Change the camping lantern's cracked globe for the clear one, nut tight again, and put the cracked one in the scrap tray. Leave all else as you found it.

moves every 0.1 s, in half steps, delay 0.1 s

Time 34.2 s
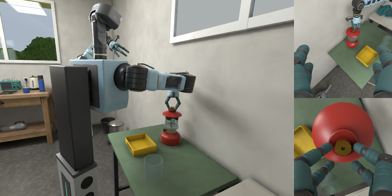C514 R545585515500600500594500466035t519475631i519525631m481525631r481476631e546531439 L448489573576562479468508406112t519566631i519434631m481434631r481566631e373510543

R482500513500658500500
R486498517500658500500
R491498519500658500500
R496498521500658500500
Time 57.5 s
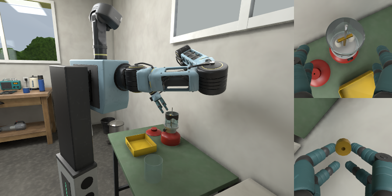C514 R570540467545582535517453587022t518482631i519520631m481511629r481487629e552518375 L533588521558582498497500400112t519566631i519434631m481434631r481566631e429536542

Ri499493498 L505502498
Rt500504499i499494499m500502501r500498501
Rt500503499i499495499m500502501r500498501
Ri499496499m500503501r500497501
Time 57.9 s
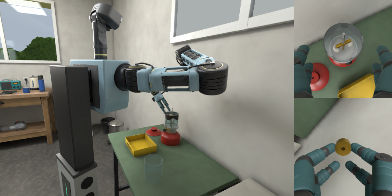C514 R569539467545582535517453587022t518482631i519520631m481512630r481486630e552518375 L535589520558582497496500400112t519566631i519434631m481434631r481566631e430537542

Rt500502500i499497499
Rm500502500r500497500 L504506500
Rm500502500 L511516500
L523538498
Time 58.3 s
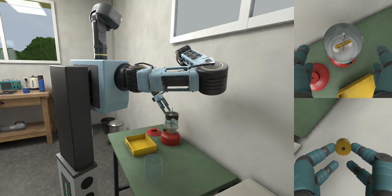C514 R570540467545582535517453587023t518481632i519520631m481515630r481483631e552518375 L536589520558581497496500400112t519566631i519434631m481434631r481566631e430537541

L536556497
Ri500498499 L542564496
L540562497t500497500i500504500m500504500r500497500
Rt500503499i499497499 L532548499t500488500i500512500m500512500r500488500
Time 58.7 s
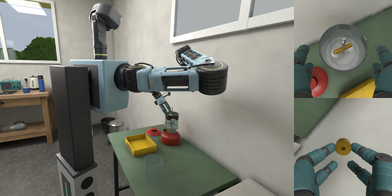C514 R570540467545582535517453587023t518481632i519521631m481516631r481482630e552518375 L543599520558582497496499400112t519565631i519435631m481435631r481565631e437541536

Ri499495499m500499500r500501500 L523536498t500488500i500512500m500512500
Ri499494499m500498500r500502500 L513520499t500488500i500511500m500511500r500489500
Rt500504498i499493498m500497499r500503499 Lt500499500i500501500m500501500r500499500
Ri499495499 Lt500496501i500508502m500505501r500496501
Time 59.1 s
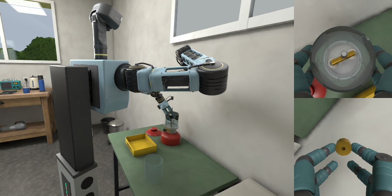C514 R569539467545582535517453587023t518481632i519520631m481515630r481483630e552518375 L546603520558581497496500400095t519555631i519443631m481446631r481554631e440544533

Rt500503499i499496499m500500499r500501500 Lt500491502i500516503m500513502r500489502
Rt500504499i499494498m500499500r500501500 Lt500488502i500520503m500516502r500485502
Rt500507498i499488496m500494498r500506498
Ri499488496
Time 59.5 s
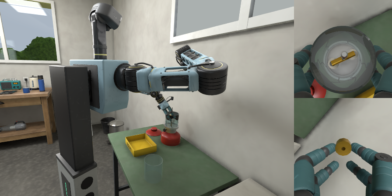C514 R569539467545582535517453587022t518482631i519520631m481513629r481485630e552518375 L546604520558581498496500400094t519555631i519444631m481447632r481553632e440544533

Ri499489497 Li500517503
Rt500506498i499491497m500500501r500500501
Rt500505499i499493498m500503501r500497501
Rt500503499i499495499m500505502r500495502 L500500500
Ri499496499m500505501r500495501 L499492498
Ri499496499m500504501r500496501 L499478498
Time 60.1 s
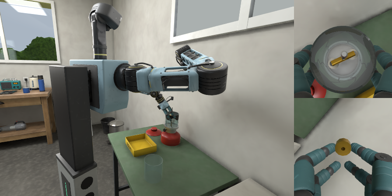C514 R569539467545582535517453587022t518481631i519520631m481512629r481486630e552518375 L546603520558581498496500400094t519555631i519444632m481447632r481553632e440544533

Ri499496499 L499462498
Rt500504499i499493498m500499500r500501500 L497438499
Rt500507498i499489496m500495498r500505498 L496410500
Ri499488496m500493498r500507498 L495386498
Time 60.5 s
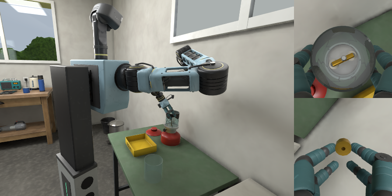C514 R570540467545582535517453587022t518482631i519520631m481513630r481485630e552518375 L547595520558581497496500400094t519554631i519445632m481448632r481552632e440540535

Ri499490497m500496499r500505499 L494368501
Rt500506498i499491497m500499500r500501500 L493360499
Rt500505499i499493498m500503501r500497501 L488358497
Rt500504499i499494498m500504501r500496501 L471366489
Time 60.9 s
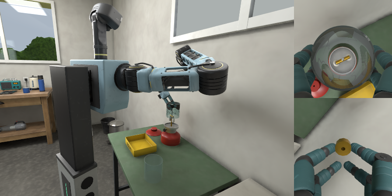C514 R570540467545582535517453587022t518482631i519519631m481509629r481489629e552518375 L546574519558581498496500400094t519554631i519445632m481448632r481552632e439530538

Rt500503499i499495498m500504501r500495501 L439392477
Ri499496499m500504501r500496501 L407428463
Ri499496499m500502501 L384470456500502500500
Rt500505499i499492498m500498500r500502500 L374512454500506500500
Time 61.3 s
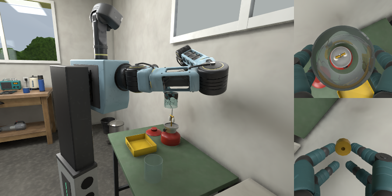C514 R570540467545582535517453587022t518481631i519520631m481513630r481484630e552518375 L537561516558581498496500400094t519554631i519445632m481448632r481552632e431524543

Rt500508498i499487496m500493498r500507498 L380548458500512500500
Ri499487495m500493497 L390576460501518502500
Rt500507498i499490497m500497499r500503499 L402596463499522503500
Rt500505499i499492498m500502501r500498501 L410608466499524503500
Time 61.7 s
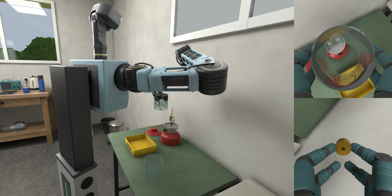C514 R570539467545582535517453587021t518482631i519519631m481508628r481490628e552518375 L518568509559581495490501401094t519554631i519445632m481448632r481552632e417529547

Rt500504499i499494499m500505502r500496502 L415614468499524503500
Ri499495499r500495502 L416614470498524501500e435542501
Rt500503499i499496499m500504501r500496501 L418614469500526500500
Ri499496499m500503501r500497501 L418614469500526500500
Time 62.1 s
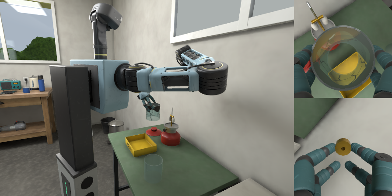C514 R570540467545582535517453587022t518482632i519520631m481512630r481485630e552518375 L504589503557581486475500403094t519554631i519445632m481448632r481552632e406537548

Rm500503501r500497500 L418614469501526502500
Rt500502499i499497499 L423612471501524502500
Rr500498500 L437610476498520501500
L452600482498514501500
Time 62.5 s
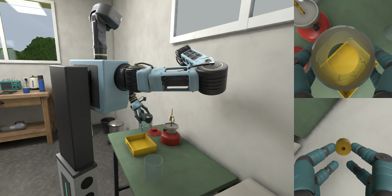C514 R570539467545582535517453587023t518481631i519520632m481515631r481483630e552518375 L493605499554581479463501407094t519554631i519445632m481448632r481552632e397544546

Rt500504499i499494498m500498499r500502499 L471578489
Rt500507498i499489496m500493497r500507498 L484552494
Rt500509498i499487496m500492497r500509498 L493526499
Rr500507498
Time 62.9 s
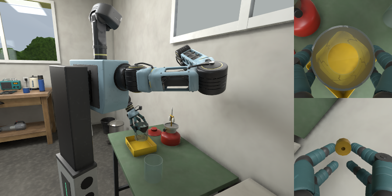C514 R570540467545582535517453587021t518482631i519519631m481510629r481487629e552518375 L488619497553581476459500409094t519554631i519445632m481448632r481552632e396548545

Rt500506498i499490497m500499500r500502500 L497502499
Rt500505498i499492498m500503501r500497501
Rt500504499i499494499m500505502r500495502
Rt500503499i499495498r500495501
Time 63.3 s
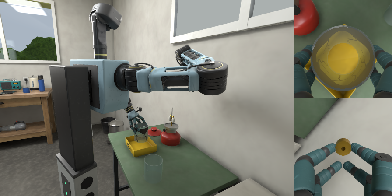C514 R570540467545582535517453587022t518482631i519520631m481509629r481489629e552518375 L488619497553582476459500409094t519554631i519445632m481448632r481552632e396548545

Ri499495499m500504502r500496501
Ri499496499m500503501r500497501
Rt500502500m500503501r500497501
Ri500497499
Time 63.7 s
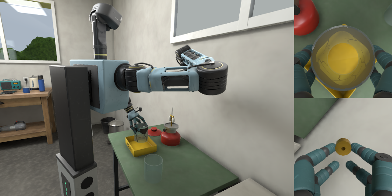C514 R570540467545582535517453587023t518482631i519520631m481514630r481484630e552518375 L488619497553582476459500409094t519554631i519445632m481448632r481552632e396548545

Rm500502500
hold
Rr500499500
hold
hold
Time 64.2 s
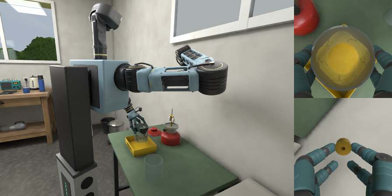C514 R570540467545582535517453587023t518481632i519520631m481516630r481482631e552518375 L488619497553582476459500409094t519554631i519445632m481448632r481552632e396548545

L499506498
L499518498
L497540499
L497560499
L497564499e515526489
